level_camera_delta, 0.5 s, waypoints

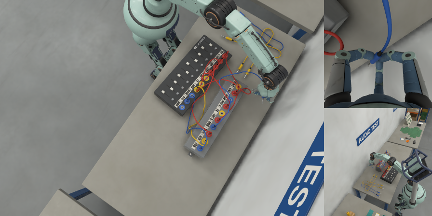R 526 1192 319, 22 97 -6, 96 -23 -17, 8, tips 0 -17 131, 8 6 129, -5 7 130. Base. Camera 2143, 0 98 21, 100 0 0

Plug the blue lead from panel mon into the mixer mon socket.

R416382538532523483492t500516489i488488488m508486489
